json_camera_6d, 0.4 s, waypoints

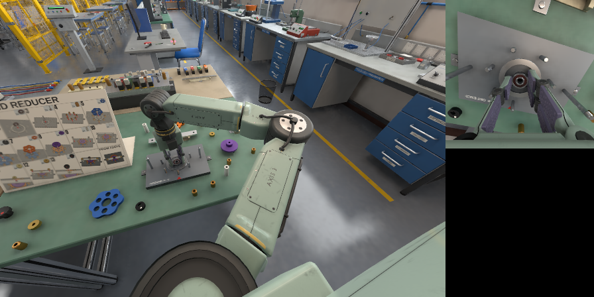R -187 44 629, 0 69 72, 85 -39 37, 30. Base. Camera 521, 0 -69 -72
{"arm": {"position": [-0.187, 0.044, 0.629], "rotation": [-0.534, -0.610, 0.586, 0.846, -0.386, 0.369], "gripper": 0.030}, "base": [0.000, 0.000, 0.000]}

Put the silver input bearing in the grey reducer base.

{"arm": {"position": [-0.187, 0.046, 0.630], "rotation": [-0.536, -0.611, 0.583, 0.844, -0.388, 0.369], "gripper": 0.041}, "base": [0.001, 0.000, -0.001]}
